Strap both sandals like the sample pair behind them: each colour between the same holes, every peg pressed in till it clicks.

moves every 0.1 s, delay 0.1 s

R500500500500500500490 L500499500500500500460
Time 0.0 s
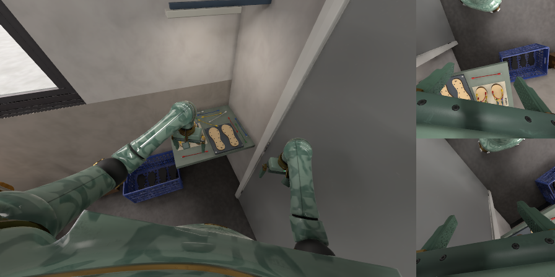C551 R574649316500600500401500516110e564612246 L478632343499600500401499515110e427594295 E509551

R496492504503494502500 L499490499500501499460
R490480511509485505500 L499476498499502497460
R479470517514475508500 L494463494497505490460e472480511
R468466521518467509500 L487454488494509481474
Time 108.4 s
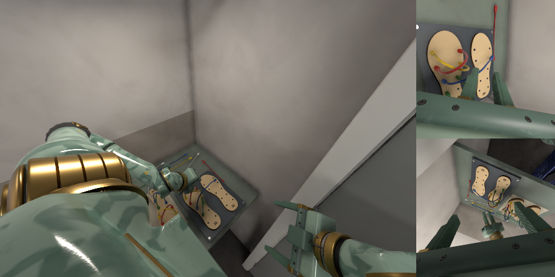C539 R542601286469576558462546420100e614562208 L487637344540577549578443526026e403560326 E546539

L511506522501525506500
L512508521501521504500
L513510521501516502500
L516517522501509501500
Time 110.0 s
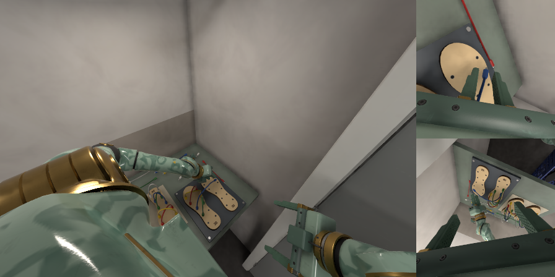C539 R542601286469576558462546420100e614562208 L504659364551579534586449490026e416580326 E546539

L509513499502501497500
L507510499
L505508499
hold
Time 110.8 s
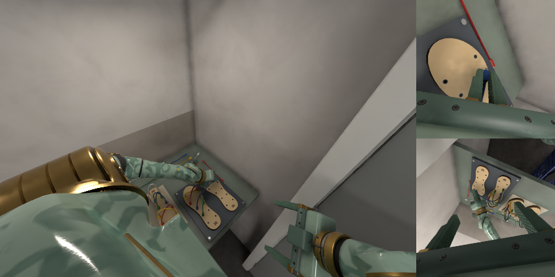C539 R542601286469576558462546420100e614562208 L508666363555576535583446487011e420587323 E546539

L501498498501502501500
L507490493502508506500e503493509
L512482487503516512500e508486518
L515482480503523518500e513484522
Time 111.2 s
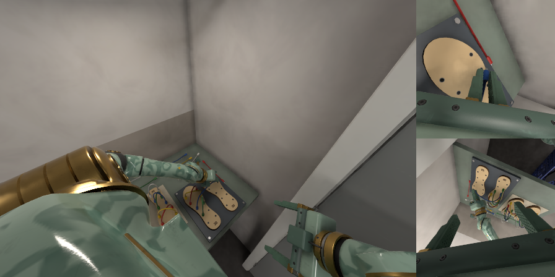C539 R542601286469576558462546420100e614562208 L510663362553578533585451479011e420586325 E546539

L515487476503528520500
L512491473503530521500
L508494471503531520500
L504496470501531520500
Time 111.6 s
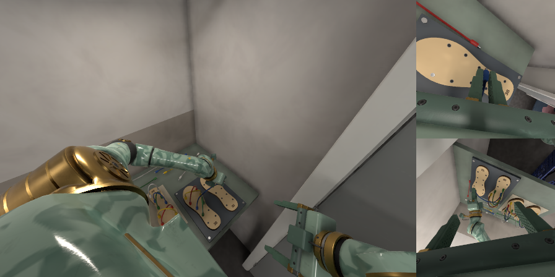C539 R542601286469576558462546420100e614562208 L515658351539590519579478443011e427581333 E546539

L500497471500531520500
L495497472499531520500
L491498473499531520500
L486499475498530521500
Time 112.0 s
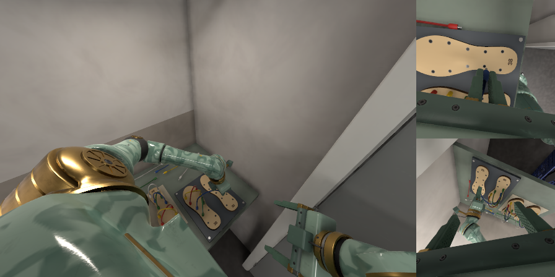C539 R542601286469576558462546420100e614562208 L514657339516599506549497413011e436581337 E546539

L483500477498529522500
L480501480498529522500
L478502483498529523500
L475505487499528523500
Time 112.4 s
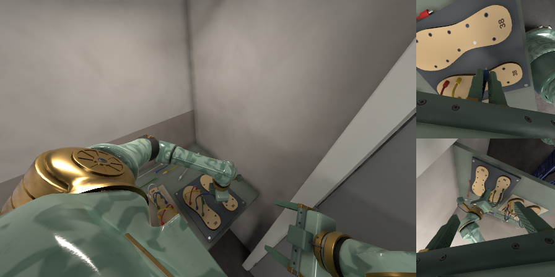C539 R542601286469576558462546420100e614562208 L507657330486599502506503400011e445582339 E546539

L476508491501525522500
L483513494501517516500
L491516497501509509500
L496511499500504503500
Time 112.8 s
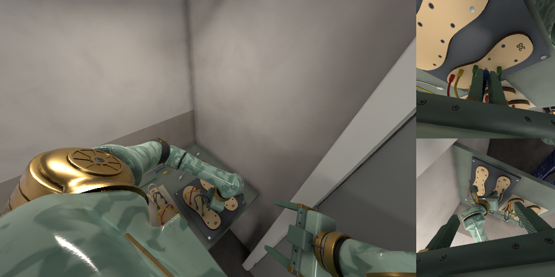C539 R542601286469576558462546420100e614562208 L499660327463592510476501403011e454585338 E546539

L498504499
hold
hold
L502506499499500498500
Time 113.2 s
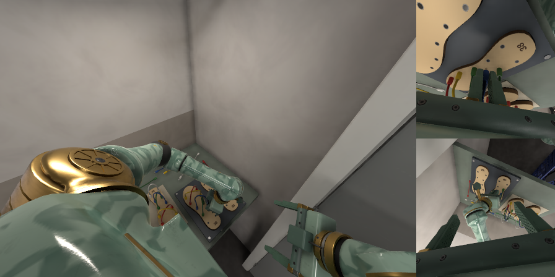C539 R542601286469576558462546420100e614562208 L498663327461591512472500404011e455586337 E546539

L503511498498500497500
L502510498
L500507499
L500506500
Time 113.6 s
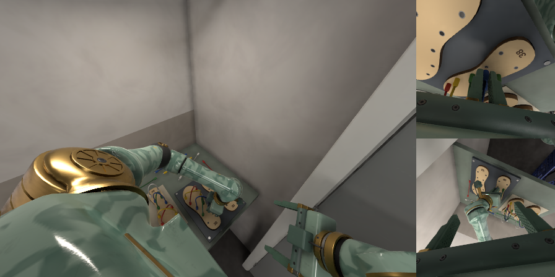C539 R542601286469576558462546420100e614562208 L498667326463592510472499404011e455588336 E546539

L500505500
hold
hold
hold
L500505500
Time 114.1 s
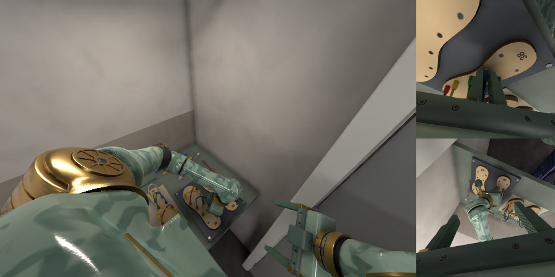C539 R542601286469576558462546420100e614562208 L498668326463592510472499404011e455588335 E546539

L500508500
L499510500
L499510500
hold
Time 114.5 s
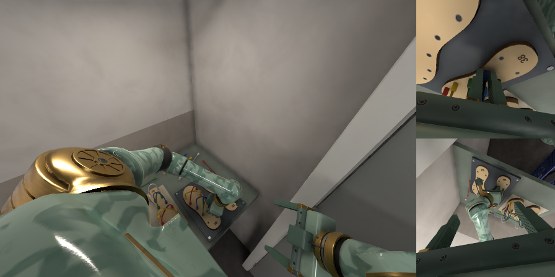C539 R542601286469576558462546420100e614562208 L498670327462592510472499404011e456589335 E546539

hold
hold
L499504500
L499501500500500499510
L499500500500500499508
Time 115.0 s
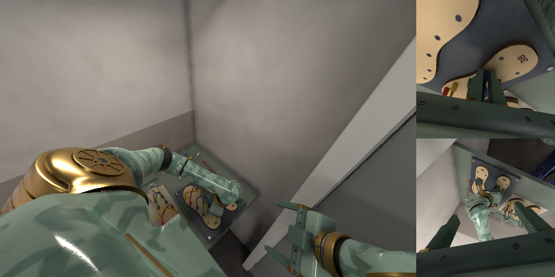C539 R542601286469576558462546420100e614562208 L498670327462592510472499404011e456589335 E546539

hold
hold
L500497499
L504488499e500498501
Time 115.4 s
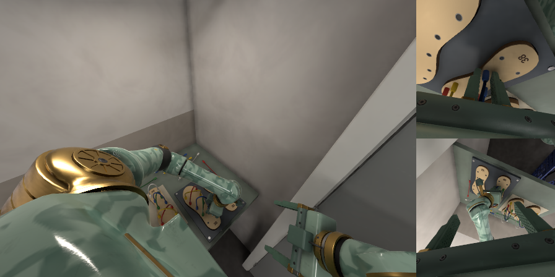C539 R542601286469576558462546420100e614562208 L498670326463592510472500404019e455589335 E546539

L509477498
L513467497
L515461496
L516456495
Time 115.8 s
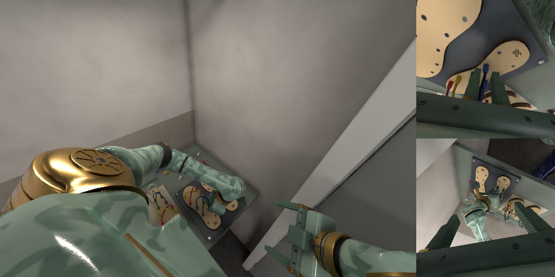C539 R542601286469576558462546420100e614562208 L502661325463592510472500404019e456587337 E546539

L515452496500498500505
L505453499503489499500
L493457503507477497500
L485467506511467496500
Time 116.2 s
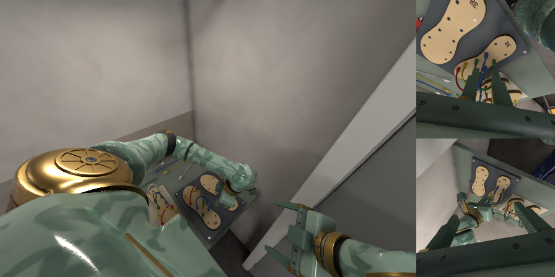C539 R542601286469576558462546420100e614562208 L507642324464593510478502402024e460577343 E546539

L481476507512460495500
L480483506513458495500
L480487506513458496500
L481490505513458496500
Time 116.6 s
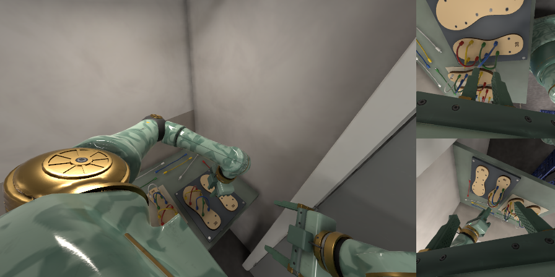C539 R542601286469576558462546420100e614562208 L500630326466594507533519407024e452565347 E546539

L482493504513458495500
L483495503513458495500
L484497502513458495500
L485499501513458494500
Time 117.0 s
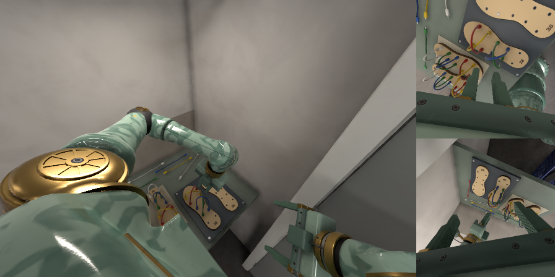C539 R542601286469576558462546420100e614562208 L492627328469595506581529450024e443559348 E546539

L486501501513458494500
L487503500513459494500
L489504498513459493500
L490505497513460493500
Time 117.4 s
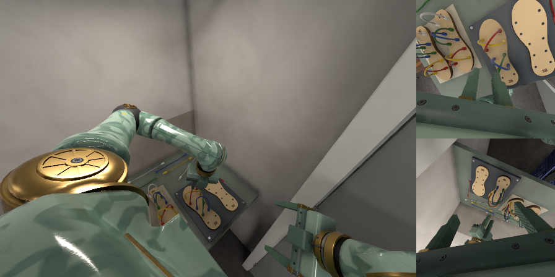C539 R542601286469576558462546420100e614562208 L487627329473596507596526505024e434557346 E546539

L491506497513461492500
L493508496513462491500
L494509495512462491500
L495510494512464490500
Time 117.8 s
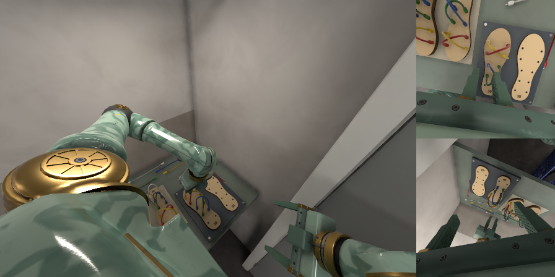C539 R542601286469576558462546420100e614562208 L482630327480597513574506567024e429556344 E546539

L496510495512465489500
L496511494511466488500
L497512493510467487500
L498513493510468486500
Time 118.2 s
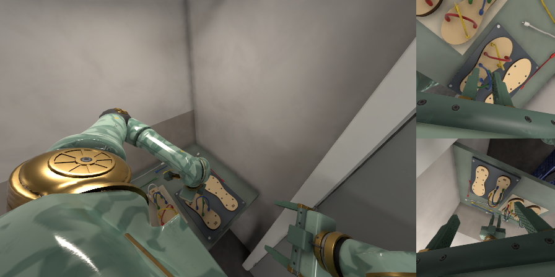C539 R542601286469576558462546420100e614562208 L480635325486597521529483594024e426559343 E546539

L499514493509469486500
L500515494509469485500
L501515494509469484500
L501516493508470482500
